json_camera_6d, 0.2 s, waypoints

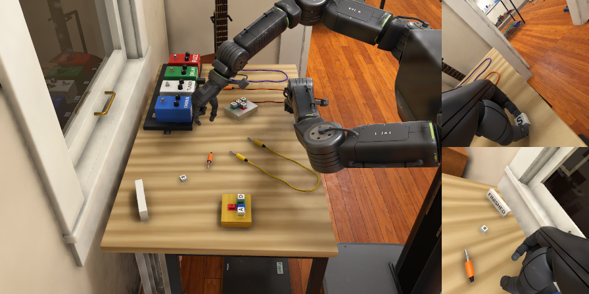R -46 -79 1173, 1 78 63, -88 30 -36, 16, tips 13 20 104, 13 59 105, 5 37 63, -8 34 55, -18 33 50. L 255 -90 1342, 1 78 63, -11 63 -77, 7, tips 13 -25 105, 13 -51 106, 6 -38 54, -8 -34 49, -18 -34 44. Base. Camera 801, -1 -78 -63
{"right": {"position": [-0.046, -0.079, 1.173], "rotation": [0.466, 0.551, -0.692, -0.885, 0.301, -0.356], "gripper": 0.016, "thumb": [0.013, 0.020, 0.104], "index": [0.013, 0.059, 0.105], "middle": [0.005, 0.037, 0.063], "ring": [-0.008, 0.034, 0.055], "little": [-0.018, 0.033, 0.050]}, "left": {"position": [0.255, -0.090, 1.342], "rotation": [0.994, 0.059, -0.096, -0.112, 0.626, -0.772], "gripper": 0.007, "thumb": [0.013, -0.025, 0.105], "index": [0.013, -0.051, 0.106], "middle": [0.006, -0.038, 0.054], "ring": [-0.008, -0.034, 0.049], "little": [-0.018, -0.034, 0.044]}, "base": [0.000, 0.000, 0.000]}

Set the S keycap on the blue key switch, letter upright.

{"right": {"position": [-0.061, -0.047, 1.155], "rotation": [0.466, 0.552, -0.692, -0.885, 0.300, -0.356], "gripper": 0.016, "thumb": [0.013, 0.019, 0.104], "index": [0.013, 0.060, 0.105], "middle": [0.005, 0.037, 0.063], "ring": [-0.008, 0.034, 0.056], "little": [-0.017, 0.033, 0.050]}, "left": {"position": [0.249, -0.112, 1.309], "rotation": [1.000, -0.019, -0.002, 0.010, 0.627, -0.779], "gripper": 0.000, "thumb": [0.013, -0.034, 0.102], "index": [0.014, -0.042, 0.103], "middle": [0.006, -0.038, 0.054], "ring": [-0.008, -0.035, 0.049], "little": [-0.017, -0.034, 0.045]}, "base": [0.000, 0.000, 0.000]}
